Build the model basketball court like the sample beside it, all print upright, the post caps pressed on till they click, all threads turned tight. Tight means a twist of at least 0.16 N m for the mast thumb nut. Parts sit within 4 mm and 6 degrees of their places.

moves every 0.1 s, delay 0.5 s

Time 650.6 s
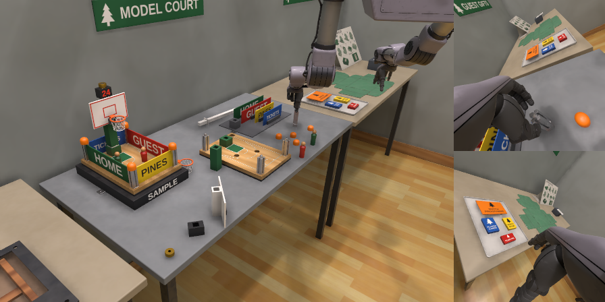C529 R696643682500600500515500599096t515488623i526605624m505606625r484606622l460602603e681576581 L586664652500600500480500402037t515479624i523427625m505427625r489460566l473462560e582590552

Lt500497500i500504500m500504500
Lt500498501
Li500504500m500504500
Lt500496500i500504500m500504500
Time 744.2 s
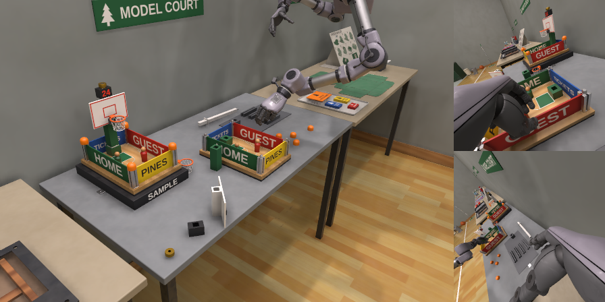C529 R577586764533548419410543489096t515488623i526605624m505606625r484606622l460602603e664572808 L538654594473596510564510577020t515470624i522434625m505435625r488458560l473461555e642585589

L517529518498500494500
L507526508499500497500
L503520502
L500510500
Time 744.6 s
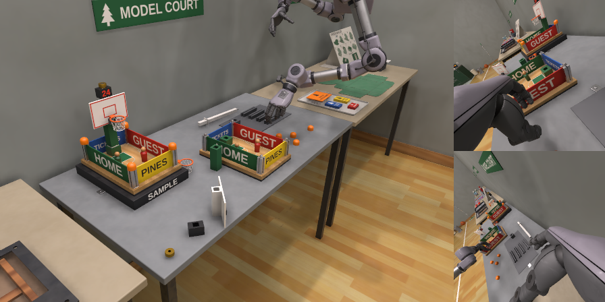C529 R577586764533548419410543489096t515488623i526605624m505606625r484606622l460602603e664572808 L553659609490599503564504577044t515482624i523424625m505423625r489459565l473463559e652592611

L500504500
hold
hold
hold
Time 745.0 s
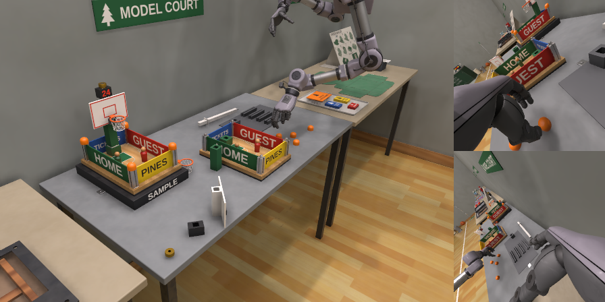C529 R577586764533548419410543489096t515488623i526605624m505606625r484606622l460602603e664572808 L561670618500600500564500577045t515483624i523423625m505423625r489460566l473462559e653595625

L500505500
L500511500
L500516500
L500518500t500498500i500501500m500501500
